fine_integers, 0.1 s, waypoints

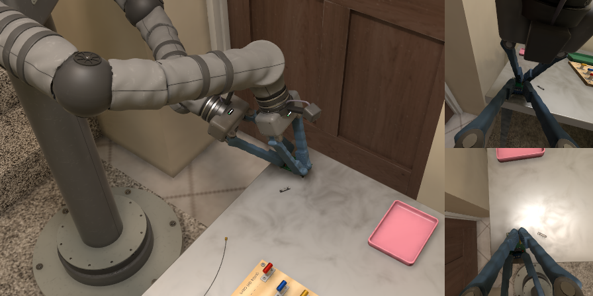R 683 -277 23, 34 -16 -93, -44 -90 0, 1. L 643 -247 28, 87 -39 -31, -41 -91 0, 19. Camera 696 -1066 917, -15 67 -72, 99 14 -7
68288,-27714,2276,29270,-6722,5676,72,64291,-24697,2792,23031,-4947,16774,1860

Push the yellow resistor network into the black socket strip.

68403,-27751,1467,29315,-6752,5640,0,64207,-24659,2820,23004,-4940,16805,0
